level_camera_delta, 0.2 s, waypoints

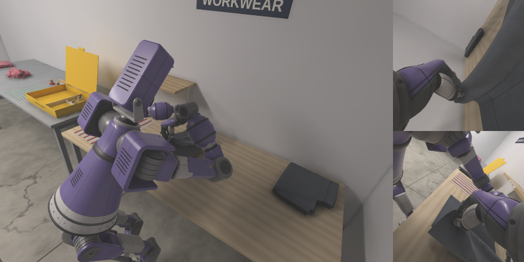R -100 604 868, 0 100 0, -83 0 56, 1, tips 16 44 123, 22 60 124, 4 58 126, -13 55 121. L 111 726 1187, 54 81 23, -79 39 47, 1, tips 16 -37 125, 20 -54 125, 8 -52 127, -12 -47 122. Base. Camera 1639, 4 53 85, 100 -7 0

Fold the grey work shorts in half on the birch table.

R476507515500500500499t503525488i499486494m501489495r500501500 L487503509497501498499t503467484i500517492m497513493r500500500 B500500500
